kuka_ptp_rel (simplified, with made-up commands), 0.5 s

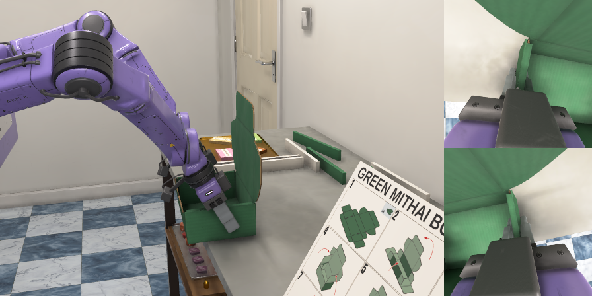R joints 111 24 40 94 -95 -47 96, 607 -155 38, 47 -2 -88, -5 -100 0, 14. L joints 113 2 30 84 -77 -34 88, 616 75 23, 45 -1 -89, -4 -100 -1, 13. Torso joints 756. Base. Camera 376 -1270 539, 18 94 -27, 98 -20 -3

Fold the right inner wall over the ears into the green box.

R: PTP_REL {A1 -2.46, A2 -0.62, A3 0.03, A4 -1.57, A5 -2.24, A6 0.65, A7 1.27}
R: GRIP(13.0)
L: PTP_REL {A1 -0.27, A2 0.05, A3 0.12, A4 -0.32, A5 0.17, A6 -0.13, A7 -0.30}
L: GRIP(4.2)
